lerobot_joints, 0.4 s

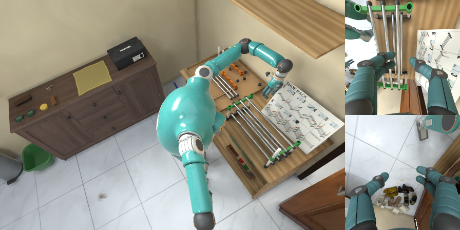R joints 51 86 -118 124 13 -34 26, 124 -393 636, -1 2 -100, 34 94 2, 59, tips 0 -39 145, 12 37 146, -12 37 146. L joints 95 69 -60 101 -75 101 91, 454 221 1051, -8 -4 -100, 81 58 -9, 30, tips 0 24 145, 12 -23 147, -12 -23 147. Torso joints 464. Base. Camera 153 -627 2115, -22 50 -84, 97 19 -14
{"right_j1.pos": 50.8, "right_j2.pos": 85.5, "right_j3.pos": -117.8, "right_j4.pos": 124.1, "right_j5.pos": 13.4, "right_j6.pos": -34.3, "right_j7.pos": 25.7, "right_grip.pos": 47, "right_thumb_x.pos": 0.0, "right_thumb_y.pos": -38.7, "right_thumb_z.pos": 145.3, "right_index_x.pos": 11.5, "right_index_y.pos": 37.5, "right_index_z.pos": 146.3, "right_middle_x.pos": -11.5, "right_middle_y.pos": 37.5, "right_middle_z.pos": 146.3, "left_j1.pos": 94.7, "left_j2.pos": 69.0, "left_j3.pos": -60.1, "left_j4.pos": 101.3, "left_j5.pos": -74.7, "left_j6.pos": 101.2, "left_j7.pos": 91.4, "left_grip.pos": 23, "left_thumb_x.pos": 0.0, "left_thumb_y.pos": 23.9, "left_thumb_z.pos": 145.5, "left_index_x.pos": 11.5, "left_index_y.pos": -22.8, "left_index_z.pos": 146.7, "left_middle_x.pos": -11.5, "left_middle_y.pos": -22.9, "left_middle_z.pos": 146.6, "t1.pos": 463.8, "forward.pos": 0.0, "left.pos": 0.0, "turn_left.pos": 0.0}

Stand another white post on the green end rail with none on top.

{"right_j1.pos": 50.7, "right_j2.pos": 85.5, "right_j3.pos": -117.8, "right_j4.pos": 124.1, "right_j5.pos": 13.4, "right_j6.pos": -34.4, "right_j7.pos": 25.8, "right_grip.pos": 47, "right_thumb_x.pos": 0.0, "right_thumb_y.pos": -39.0, "right_thumb_z.pos": 145.3, "right_index_x.pos": 11.5, "right_index_y.pos": 37.8, "right_index_z.pos": 146.3, "right_middle_x.pos": -11.5, "right_middle_y.pos": 37.8, "right_middle_z.pos": 146.3, "left_j1.pos": 94.7, "left_j2.pos": 69.1, "left_j3.pos": -60.1, "left_j4.pos": 101.4, "left_j5.pos": -74.7, "left_j6.pos": 101.2, "left_j7.pos": 91.5, "left_grip.pos": 24, "left_thumb_x.pos": 0.0, "left_thumb_y.pos": 24.4, "left_thumb_z.pos": 145.4, "left_index_x.pos": 11.5, "left_index_y.pos": -23.4, "left_index_z.pos": 146.6, "left_middle_x.pos": -11.5, "left_middle_y.pos": -23.3, "left_middle_z.pos": 146.6, "t1.pos": 463.8, "forward.pos": -38.7, "left.pos": 53.6, "turn_left.pos": 2.9}
